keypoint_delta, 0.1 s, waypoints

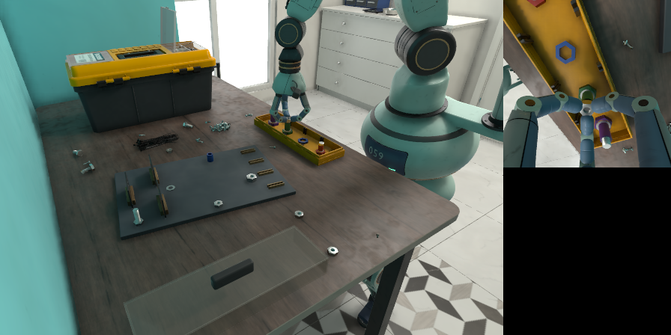R 104 406 910, 2 100 0, -92 2 39, 14, tips 0 -16 132, 13 7 131, -13 8 131. Base. Camera 453, -1 53 85, 100 1 0

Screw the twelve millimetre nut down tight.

R501500500476500495521500504t500503498i495498497m505498498 B500500500
